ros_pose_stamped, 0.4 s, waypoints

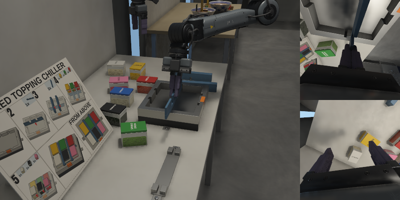R 256 -194 212, 0 0 -100, 0 100 0, 94. L 378 360 125, 27 28 -92, -72 69 0, 6. Base. Camera 859 1166 594, -38 -80 -47, -90 44 -2
right_pose: {position: {x: 0.2555, y: -0.1940, z: 0.2116}, orientation: {x: 0.000, y: -1.000, z: 0.000, w: 0.000}}
right_gripper: {position: 0.0940}
left_pose: {position: {x: 0.3783, y: 0.3599, z: 0.1254}, orientation: {x: -0.385, y: 0.901, z: 0.078, w: 0.185}}
left_gripper: {position: 0.0057}
base: {forward: 0.0000, left: 0.0000, turn_left: 0.000}

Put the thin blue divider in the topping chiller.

right_pose: {position: {x: 0.2554, y: -0.1942, z: 0.2116}, orientation: {x: 0.000, y: -1.000, z: 0.000, w: 0.000}}
left_pose: {position: {x: 0.3292, y: 0.2871, z: 0.1182}, orientation: {x: -0.384, y: 0.901, z: 0.078, w: 0.184}}
left_gripper: {position: 0.0004}
base: {forward: 0.0000, left: -0.0001, turn_left: 0.000}
